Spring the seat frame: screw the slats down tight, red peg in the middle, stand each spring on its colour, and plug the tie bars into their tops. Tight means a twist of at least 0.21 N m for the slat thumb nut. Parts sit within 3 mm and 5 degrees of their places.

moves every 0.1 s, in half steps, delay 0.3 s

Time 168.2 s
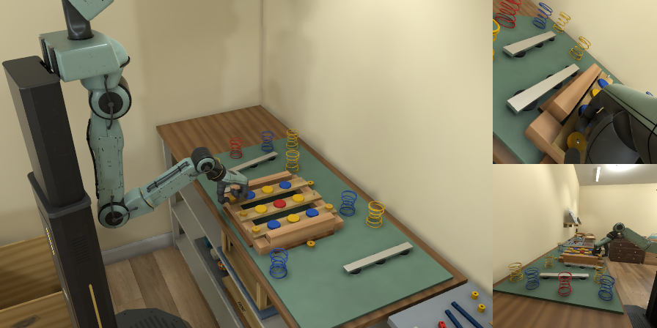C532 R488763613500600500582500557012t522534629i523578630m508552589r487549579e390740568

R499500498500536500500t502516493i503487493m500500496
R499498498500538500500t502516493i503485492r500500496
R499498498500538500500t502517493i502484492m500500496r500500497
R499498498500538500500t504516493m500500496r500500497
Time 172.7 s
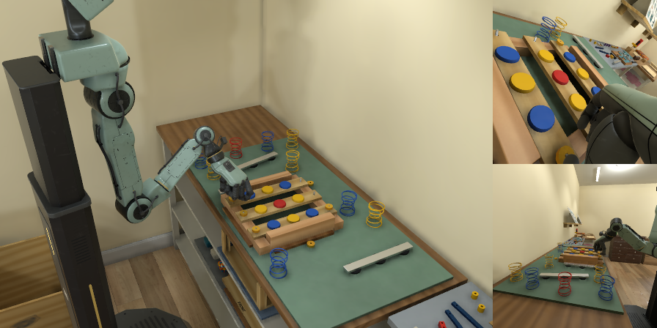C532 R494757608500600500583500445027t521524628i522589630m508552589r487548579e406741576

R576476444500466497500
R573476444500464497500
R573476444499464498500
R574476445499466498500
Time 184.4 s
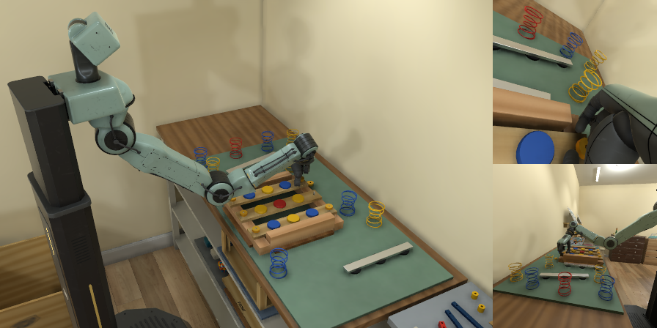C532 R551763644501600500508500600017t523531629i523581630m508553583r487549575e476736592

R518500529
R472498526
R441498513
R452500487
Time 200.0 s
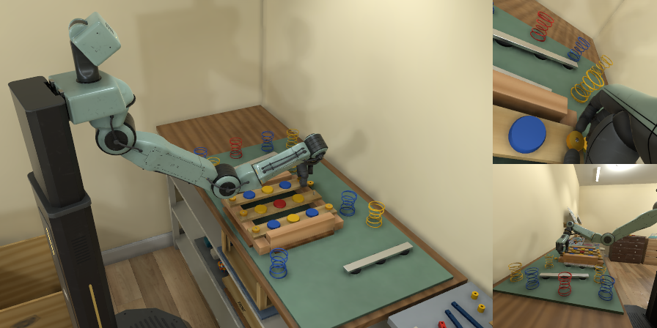C532 R555763645500600500494500600016t522531629i523581630m508552590r487548580e482728593

R500500500
hold
hold
R498500501t500503500i500497500
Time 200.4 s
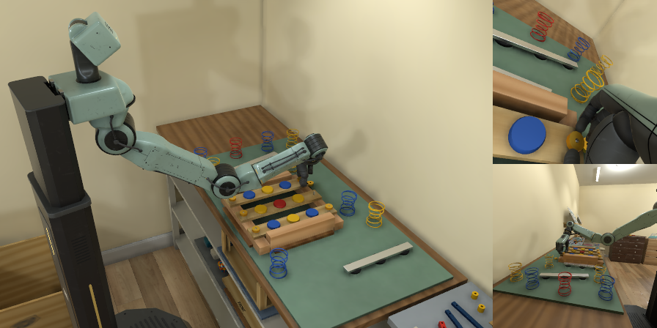C532 R555763645500600500494500600016t522531629i523581630m508552590r487548580e482728593

R497500502t500505500i500495500
hold
R500500500500502500500t500501500i501495500
R500500500500516500500t500500499i500498499
R500500500500530500500t501507496i502492496m500500497r500501497
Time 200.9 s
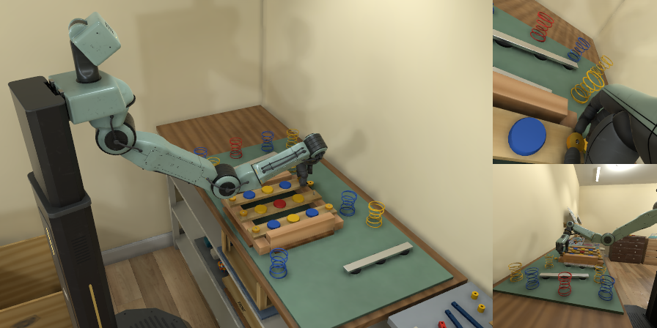C532 R555763645500600500494500600011t522534629i523578630m508552590r487548580e482729593

R500500500500536500500t502514494i503487493m500499496r500500496
R500500500500538500500t502516494i503485493
R500498500500536500500t502517493i502484493m500500496r500500497
R500498500500536500500t503513495i501488495m500500496r500500497
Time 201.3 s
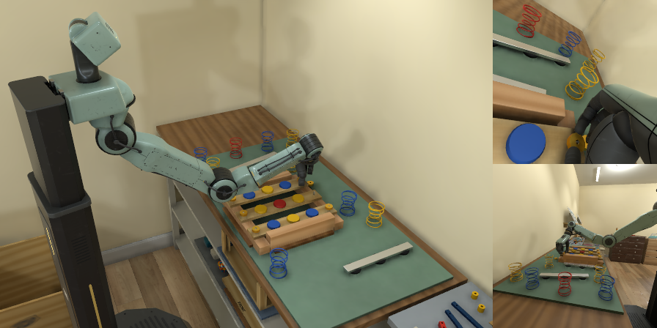C532 R555763645500600500513500599009t522535628i524575629m508552587r487549577e478734593

R502500499500538500500t505513494i501488494m500500496r500500497
R502500499500538500500t506515493i502486493m500500496r500501497
R502500499500538500500t506517492i502484492m500500496r500501497
R502500499499538498500m500500496r500501497
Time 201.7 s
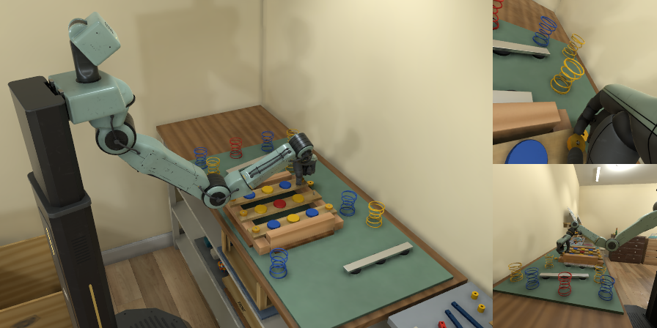C532 R554763645500600500540500591008t519536628i524575630m508552582r487548573e472740593

R502500499499538498500t507517492m500501497r500501497
R500502497500538500500
R502502496500540500500
R502502496500540500500m500502499r500502498
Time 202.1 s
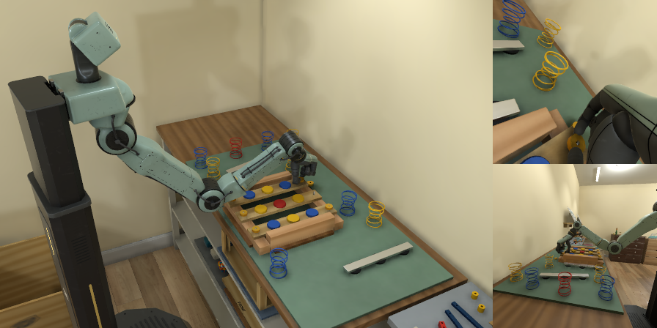C532 R554763646500600500564500577008t518536629i524575631m508552577r487550570e466744594

R500502497500540500500
R500502497500540500500
R500502497497540500500
R502502496497538500500
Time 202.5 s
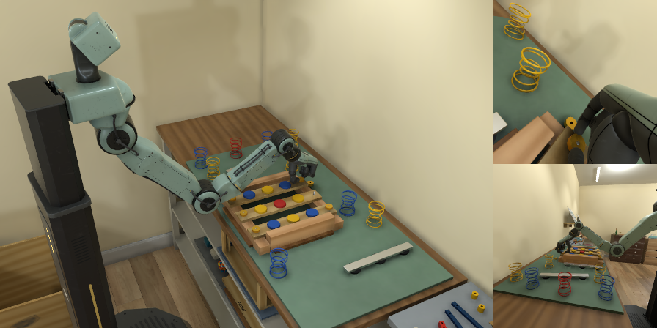C532 R554763646500600501583500556010t517536629i523575631m508554576r487552567e462747596

R501502494500524500500t511517492
R501502494
hold
R501502494498504501500
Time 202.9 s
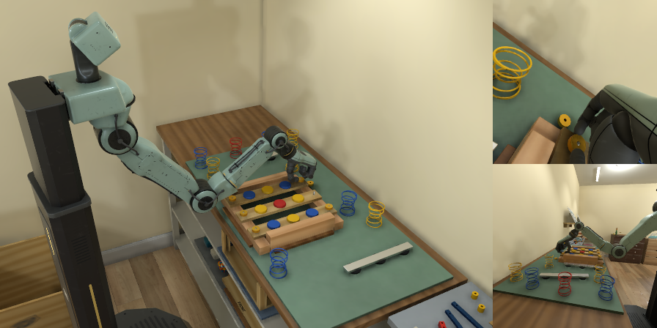C532 R554763646500600500594499535010t515536629i523576631m508554576r487552567e460748599

Rt513518491
R500500500500500500500
hold
hold
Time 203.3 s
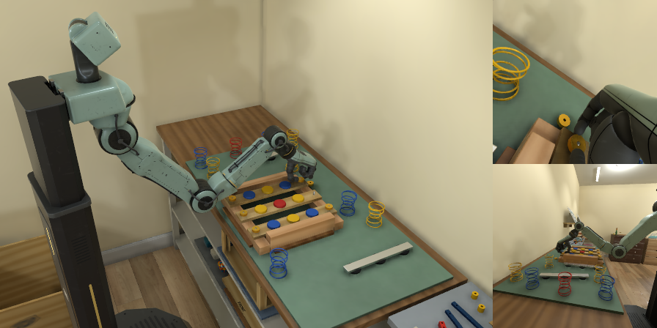C532 R554763646500600500594500535010t515536629i523576631m508554576r487552567e460748599

hold
R500500500500500500500
Rt514518491i503484492
hold
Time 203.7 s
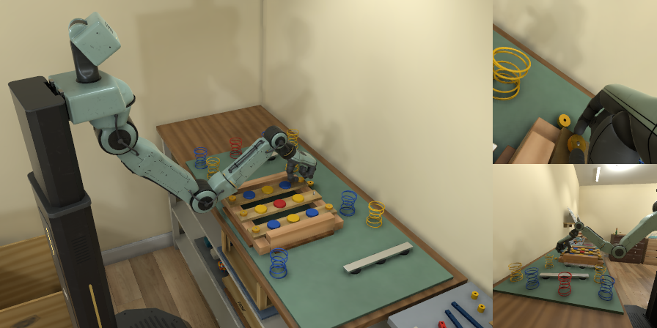C532 R554763646500600501593500536010t516536629i523576631m508554576r487552567e460748599

hold
hold
hold
R502502499500506500500t504510496i501491495
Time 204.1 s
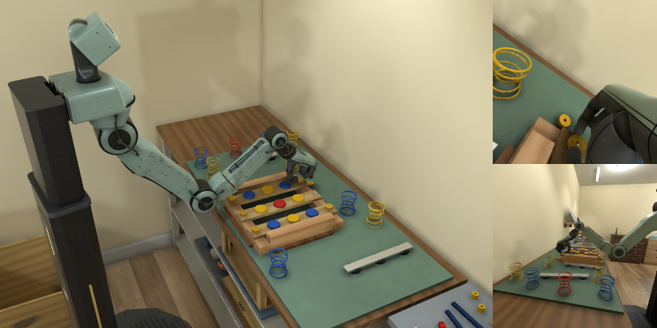C532 R554762646500600501593500537011t522535629i524576632m508554576r487552567e460748599

R502504496498510501500t500501500i500499500
Rt500499500i500501500
hold
Rt501498500i500502500
R499502498500502500500t500498500
